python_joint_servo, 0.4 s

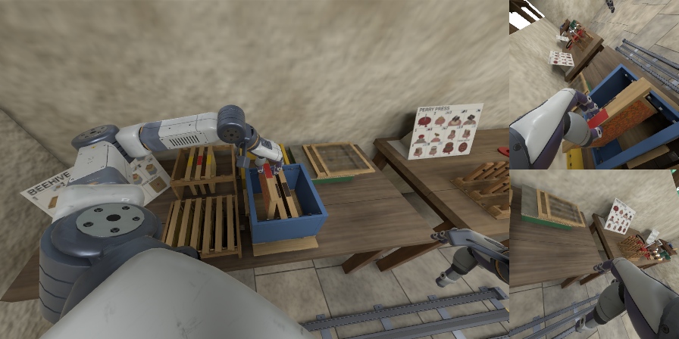R joints 27 43 -20 131 36 -101 41, 481 -240 304, 0 0 -100, 100 0 0, 96, tips 15 -12 123, 24 106 124, 7 107 125, -10 40 66, -22 39 60. L joints 55 73 -53 128 73 -63 4, 466 242 325, 11 10 -99, -68 73 0, 18, tips 14 -30 124, 23 -64 125, 5 -64 125, -10 -43 56, -22 -42 51. Torso joints 790. Base. Head 36 46. Camera 116 47 743, 57 40 -72, 58 -81 0
right.servo_j([0.477, 0.753, -0.346, 2.294, 0.627, -1.755, 0.710])
right.gripper.move(0.096)
right.move_thumb(0.015, -0.012, 0.123)
right.move_index(0.024, 0.106, 0.124)
right.move_middle(0.007, 0.107, 0.125)
right.move_ring(-0.010, 0.040, 0.066)
right.move_little(-0.022, 0.039, 0.060)
left.servo_j([0.956, 1.266, -0.916, 2.235, 1.279, -1.093, 0.065])
left.gripper.move(0.018)
left.move_thumb(0.014, -0.030, 0.124)
left.move_index(0.023, -0.064, 0.125)
left.move_middle(0.005, -0.064, 0.125)
left.move_ring(-0.010, -0.043, 0.056)
left.move_little(-0.022, -0.042, 0.051)
torso.move(0.790)
base.move(0.000, 0.000, 0.000)
head.move(0.620, 0.801)

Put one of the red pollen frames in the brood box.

right.move_thumb(0.015, -0.011, 0.123)
right.move_little(-0.021, 0.039, 0.060)
left.servo_j([0.848, 1.252, -0.971, 2.216, 1.150, -0.986, 0.076])
left.gripper.move(0.004)
left.move_thumb(0.016, -0.054, 0.115)
left.move_index(0.021, -0.052, 0.121)
left.move_middle(0.006, -0.052, 0.120)
left.move_little(-0.021, -0.041, 0.051)
head.move(0.617, 0.801)
